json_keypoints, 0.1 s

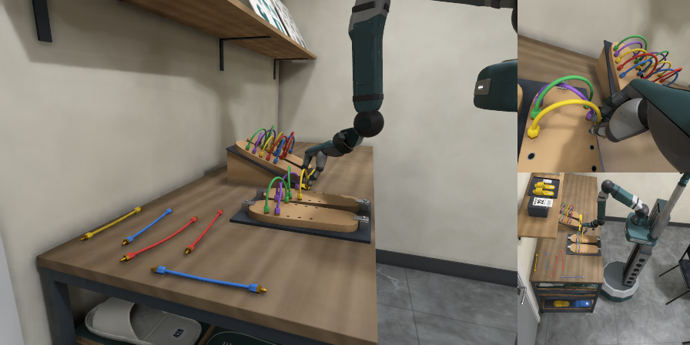R 529 -22 60, 23 22 -95, 90 -41 13, 2, tips 16 37 125, 25 52 126, 7 55 126. Base. Camera 219 822 307, 48 -84 -25, -87 -50 1
{"arm": {"points": [501.4, -47.6, 174.2, 519.6, -17.1, 59.1, 539.3, -26.1, 61.8], "thumb": [16.0, 36.6, 125.1], "index": [24.9, 51.9, 125.9], "middle": [7.1, 54.9, 126.4]}, "base": [0.0, 0.0, 0.000]}

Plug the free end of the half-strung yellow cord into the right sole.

{"arm": {"points": [499.9, -44.4, 177.2, 518.8, -14.0, 62.3, 536.9, -22.2, 64.8], "thumb": [16.5, 52.6, 119.6], "index": [22.0, 42.8, 122.6], "middle": [6.0, 46.4, 122.4]}, "base": [0.1, 0.0, 0.000]}
